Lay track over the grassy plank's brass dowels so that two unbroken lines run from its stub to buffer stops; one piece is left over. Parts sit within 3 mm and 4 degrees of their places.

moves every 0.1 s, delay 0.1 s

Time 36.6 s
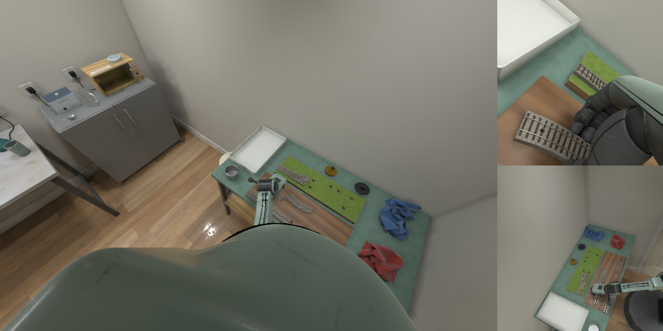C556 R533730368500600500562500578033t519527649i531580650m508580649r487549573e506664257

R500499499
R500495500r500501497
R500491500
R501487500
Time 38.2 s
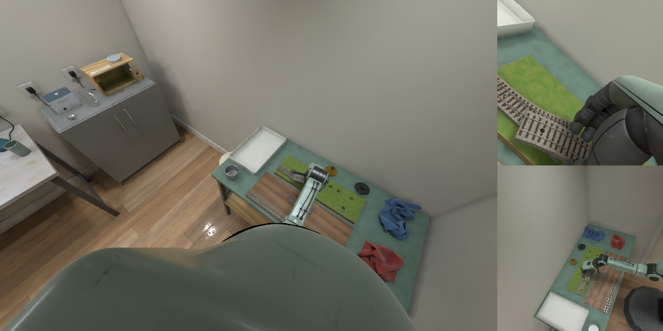C556 R583716375499600499549501587033t519528649i531580650m508580649r487551568e525658275

R547506507501496499500
R538508505500497500500
R522512503
R509514502501500499500
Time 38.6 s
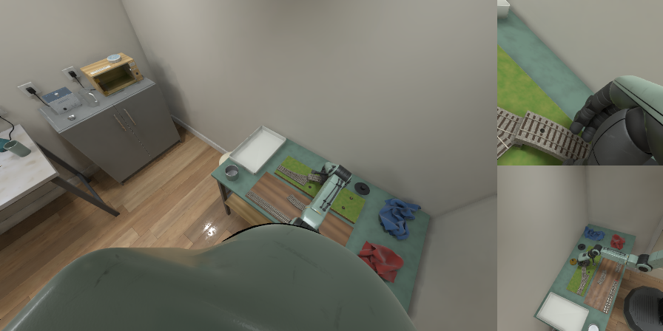C556 R604719378499600499543501590033t519528649i531580650m508580649r487551568e540649285

R501510501
hold
hold
hold
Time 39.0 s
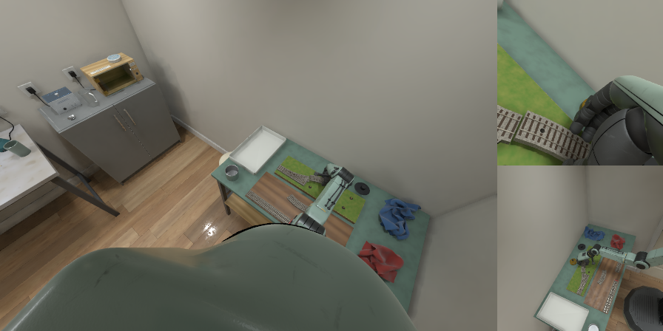C556 R607723379500600500543500590033t519528649i531580650m508580649r487551568e543647287

R500502500500499500500
R500503500
R500503501
R500503501500500499500
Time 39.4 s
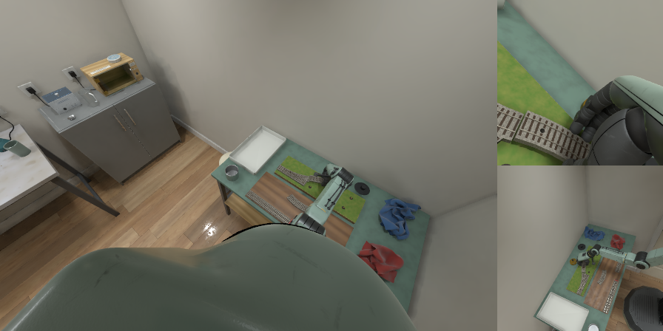C556 R607723379500600500542500591033t519528649i531580650m508580649r487551568e543647287

R499503500
hold
R499501500
R500502500500500501500
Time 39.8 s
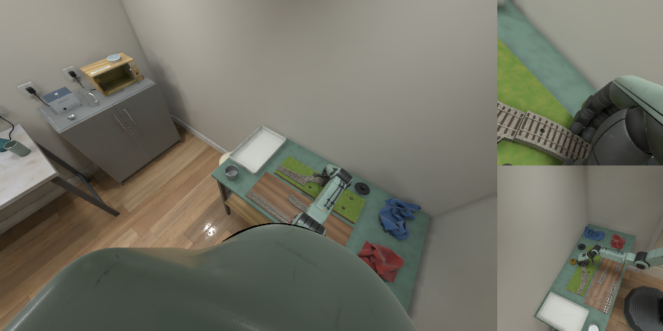C556 R607725379500600500542500591033t519528649i531580650m508580649r487551568e543647287

R500502500
R500502500500500501500
R500501500
hold
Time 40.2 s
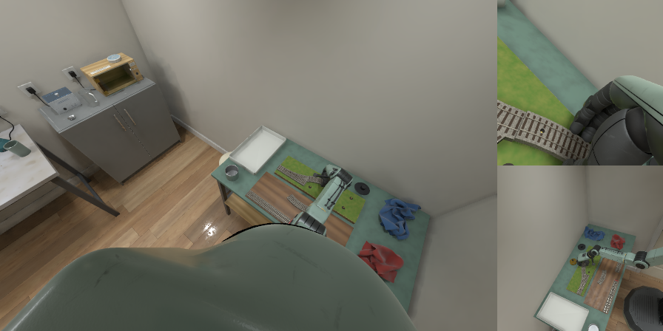C556 R607725379499600500542501591033t519528649i531580650m508580649r487551568e543646288

hold
R500502500
R500503500
R500503500
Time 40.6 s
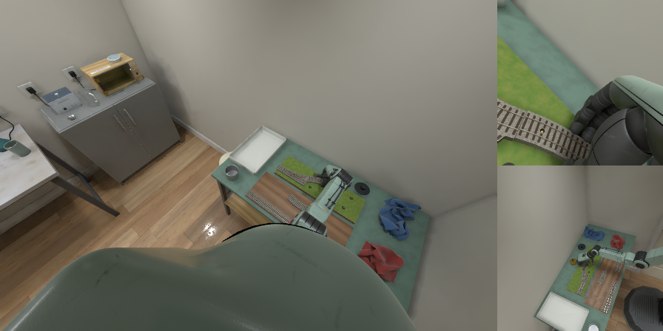C556 R607726379499600500542501591033t519528649i531580650m508580649r487551568e544646288

R500502500
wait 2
Rt501504500i500498500m500498500
Rt499500500i500499500m500499500
R500500500t500499500i500501500m500501500
R500499500
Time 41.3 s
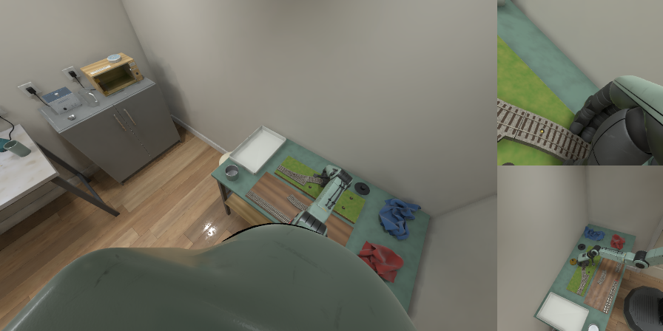C556 R607726379499600500542500591035t519526649i531580650m508581650r487551568e544646288

R500497500t500499500i500502500m500502500
R500494500m500502500
R500490500t500496500i500505500m500505500r500500501
R499488500t500494500i500510500m500508500r500498506
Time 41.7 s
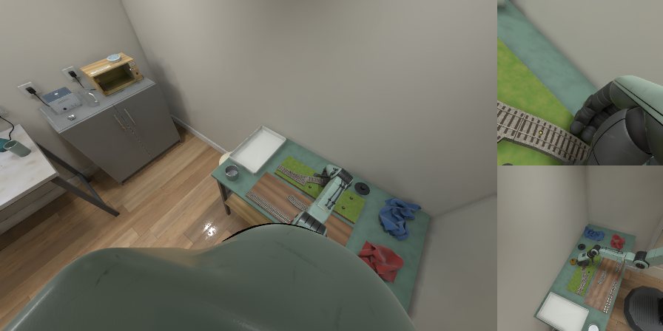C556 R607725379499600500542500591038t519525649i531582650m508583650r487551568e543646288

R499485498502500498500t501496500m500507500r500499506
R499484495506499495500r500499507
R496488488511499492500r500499506
R495491482515499490500r500499505
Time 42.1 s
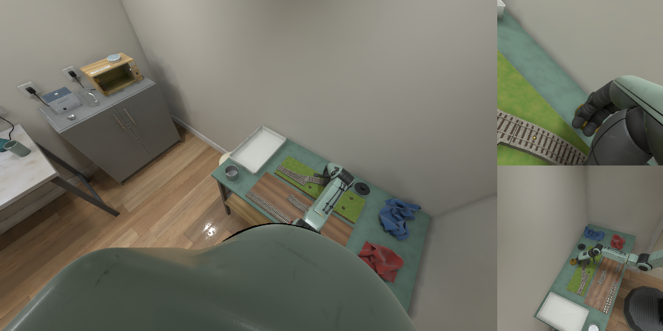C556 R606718378504600507541492591052t520521649i531592650m508591650r487550575e540650283

R494494477517499489500r500499503
R494496476517498488500t500501500
R494498476516498488500
R495498476514500490500
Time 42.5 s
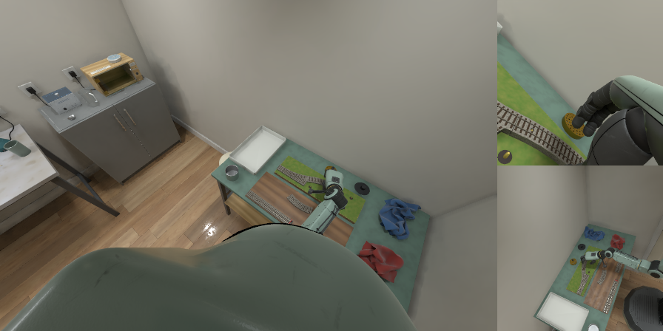C556 R605715371519594528536467587052t520521649i531592650m508591650r487548579e527660266

R495499476511501492500
R495500476509500493500
R492500468508502494500
R489501455506504495500
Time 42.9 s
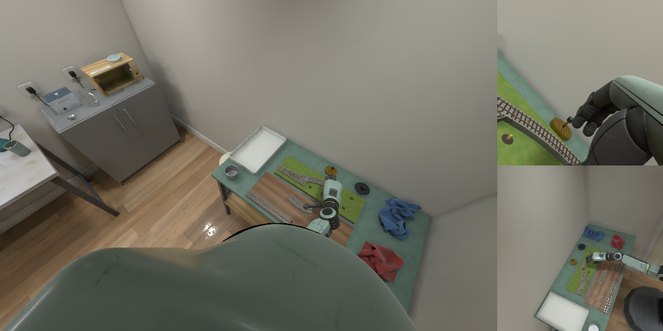C556 R602714359532584545530446579051t520521649i531592650m508591650r487548579e517664254

R486502446502506498500
R486502443498508501500
R489503450495508504500
R493503462492507507500
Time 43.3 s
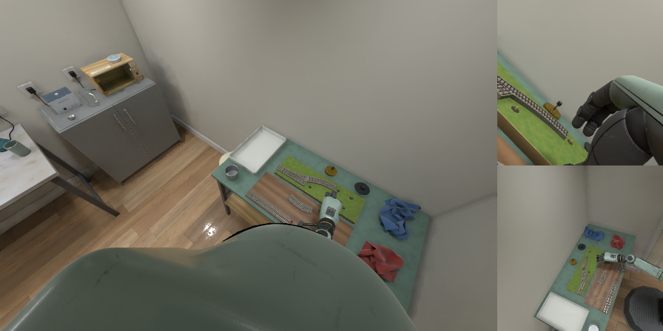C556 R596714336537583543536445575051t520521649i531592650m508591650r487548579e501665241

R495503469490506508500
R494504468488505510500
R492504463485505515500
R491505460483505518500
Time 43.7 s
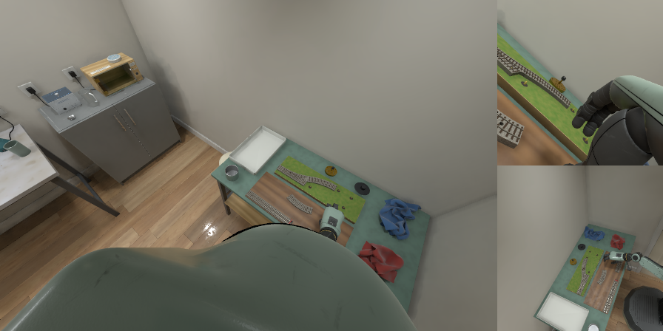C556 R593716321527593527549463579051t520521649i531592650m508591650r487548579e492664237

R490507462484506518500
R489509467485506516500
R490511475489504512500
R491510482493503507500
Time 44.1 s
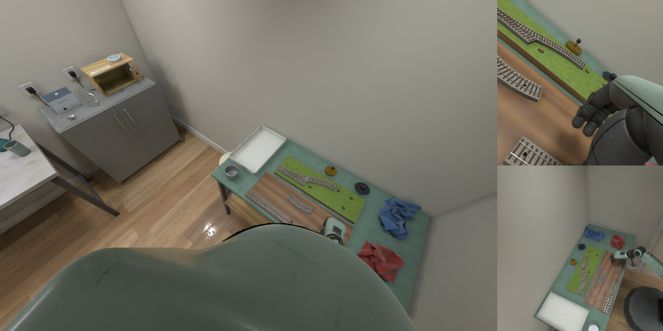C556 R587719304504600504561494579051t520521649i531592650m508591650r487548579e492664238

R495506491
R498502498
R500501500
hold
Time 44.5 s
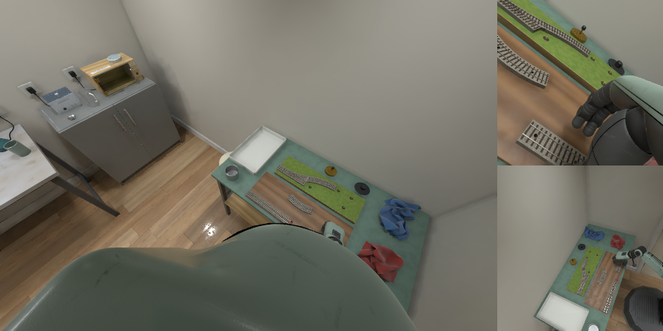C556 R585722301500600500562499578051t520521649i531592650m508591650r487548579e492664238

hold
R500501500
R501507499
R502513498
R502515498
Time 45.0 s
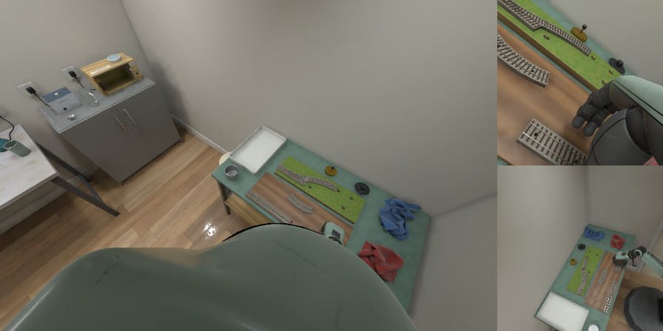C556 R585723301500600500562500578051t520521649i531592650m508591650r487548579e492664238

R501513499
R500510500500501500500
R500508500
hold
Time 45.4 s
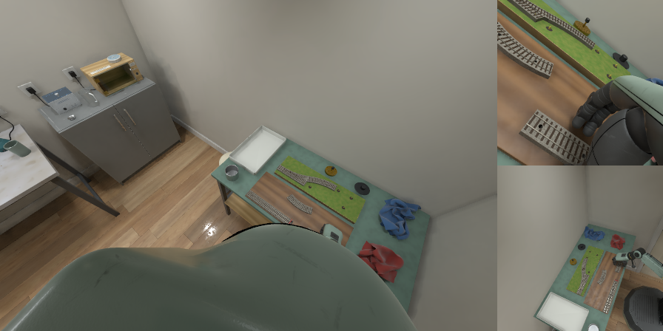C556 R586729300500600500563500578051t520521649i531592650m508591650r487548579e492664238

hold
Ri500499500
hold
Rt499502500i500497500m500498500
Rt500505500i500494500m500495500
Ri500494500
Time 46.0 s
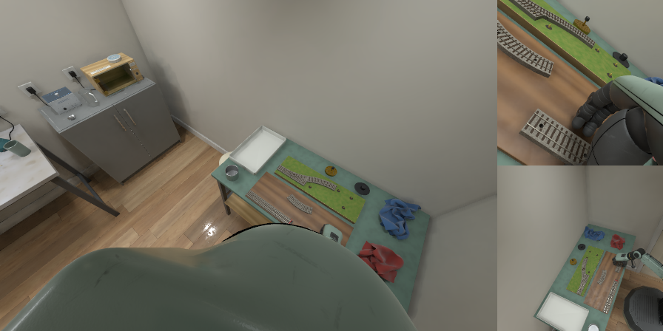C556 R586730300500600500563500578050t520521649i531590650m508590650r487548579e493664238

Rt500505500i500494500m500495500
Rt500505500i500494500m500495500
Rt500505500i500493500m500495500
Rt500506499i500493499m500495500
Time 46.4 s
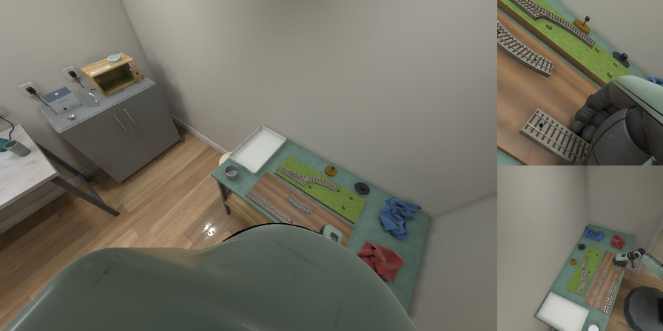C556 R586729300500600500563500578039t520525649i531582650m508583650r487548579e493664238

Rt500507499i500493499m500495500
Rt500502499i500499499m500495500
Rt500505499i499498499m500500499
Rt500510499i499496499m500499499r500500497
Rt500511499r500500496
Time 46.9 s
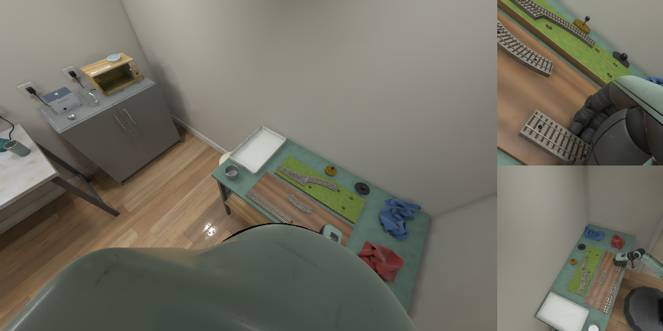C556 R586730300500600500563500578035t520525649i531579650m508579650r487548579e493664238

Rm500497499
Ri499495499r500500497
Rr500500497
Rr500500497
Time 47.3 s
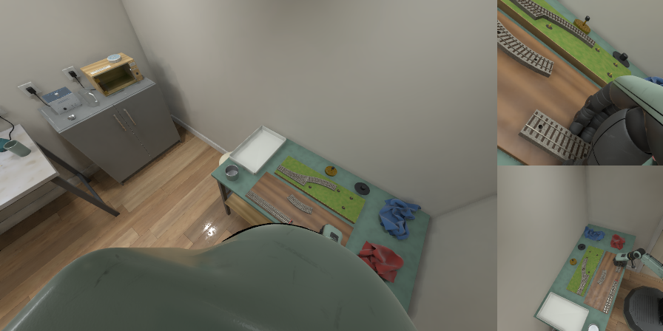C556 R586729300500600500563500578034t520526649i531579650m508580650r487548575e493664238

Rr500501497
Rr500501497
R500499500
R500496500i500495499r500501497
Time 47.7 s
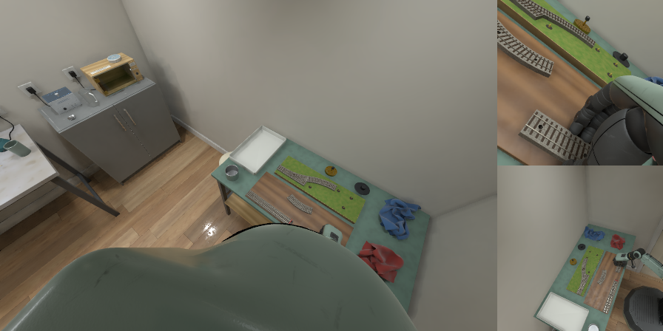C556 R586729300500600500563500578034t519526649i531579650m508580650r487549571e493664238

R500491500
R500487500
R501481502t501509498r500502499
R505477506
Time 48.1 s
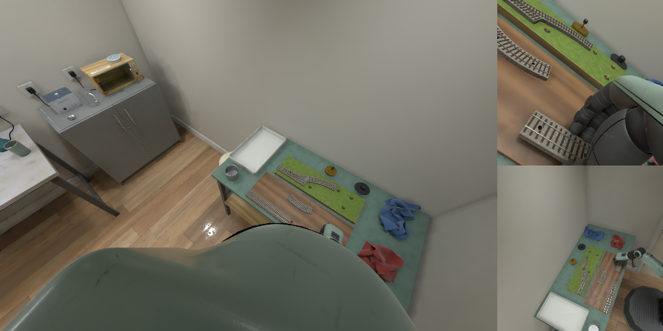C556 R586726300500600500563500578034t519527649i531579650m509580650r487550568e492664238

R516479517
R526485528
R533490536
R537493540
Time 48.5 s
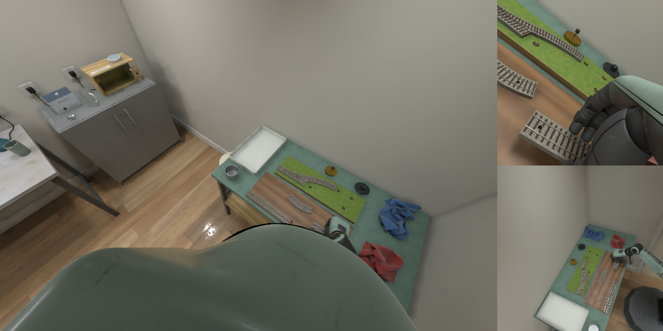C556 R592717307500600500563500578034t519527649i531579650m509580650r487552567e501665242

R538495542500501500500
R538497542
R538499542
R538500542
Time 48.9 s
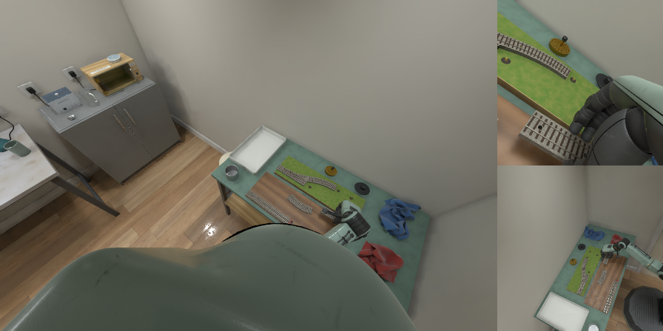C556 R609715326499600499563501577034t519527649i531579650m509580650r487552567e521663254

R538501541501501499500
R536502540
R532503536t502509499m499496499
R529504532
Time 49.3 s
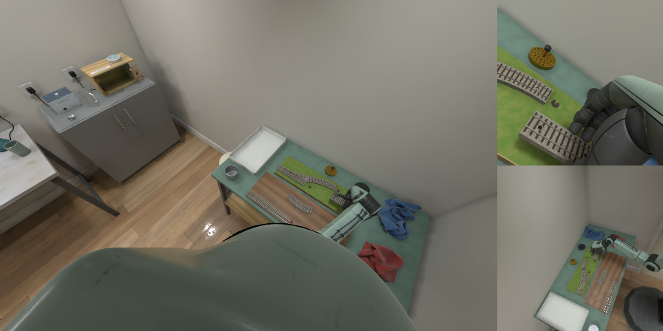C556 R625716344499600499564501577034t519527649i531579650m509580650r487552567e540655269

R524506526
R519507520501501499500
R513510513
R506513506
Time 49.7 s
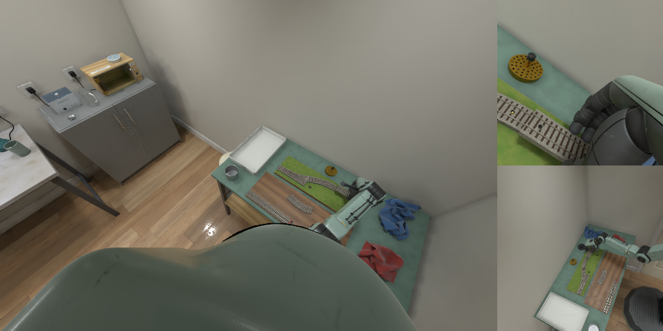C556 R636719356499600499564501576034t520526649i531579650m508580650r487552567e553645280

R501511501
R500505500
hold
hold
